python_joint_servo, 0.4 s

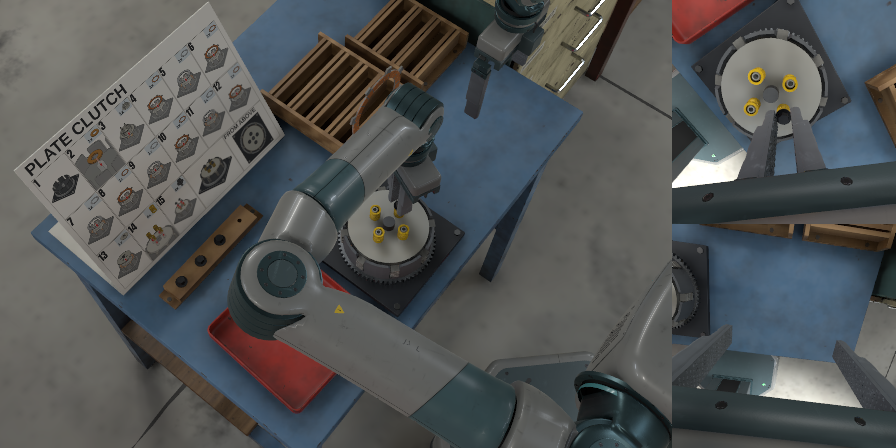R joints 116 49 -102 118 -72 89 -113, 511 -245 979, 0 0 -100, 0 -100 0, 128. L joints 104 16 -100 107 -79 81 155, 522 -5 893, 0 0 -100, 92 -40 0, 18. Torso joints 593. Camera 191 574 2140, 28 -34 -90, -77 -63 0
right.servo_j([2.026, 0.855, -1.786, 2.062, -1.250, 1.551, -1.970])
right.gripper.move(0.128)
left.servo_j([1.810, 0.286, -1.740, 1.870, -1.379, 1.406, 2.710])
left.gripper.move(0.018)
torso.move(0.593)

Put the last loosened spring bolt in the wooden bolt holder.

left.servo_j([1.767, 0.294, -1.687, 1.876, -1.411, 1.456, 1.854])
